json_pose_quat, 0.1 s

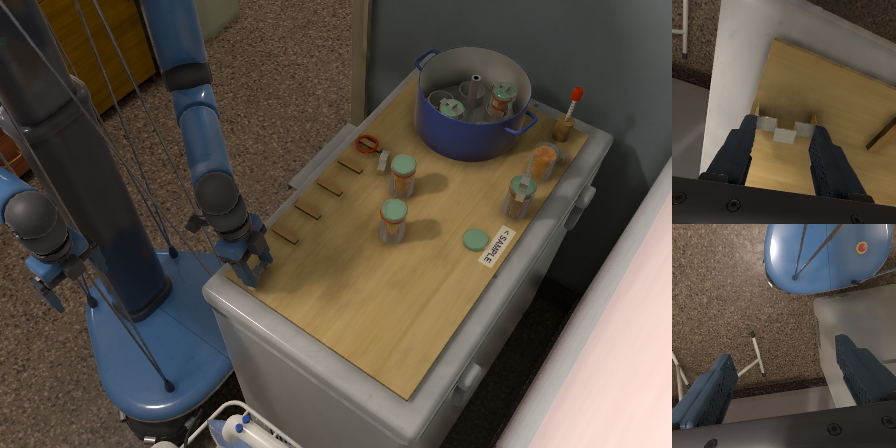R 174 -215 953, 0 0 -100, 0 100 0, 94. L 397 28 900, 23 5 -97, -18 98 0, 52. Base. Camera 922 -406 2000, -34 46 -82, 81 59 -1
{"right": {"position": [0.174, -0.215, 0.953], "rotation": [0.000, 0.000, -1.000, 0.000], "gripper": 0.094}, "left": {"position": [0.397, 0.028, 0.900], "rotation": [0.120, -0.092, 0.988, 0.013], "gripper": 0.052}, "base": [0.000, 0.000, 0.000]}

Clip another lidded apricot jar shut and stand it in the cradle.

{"left": {"position": [0.396, 0.028, 0.898], "gripper": 0.036}}
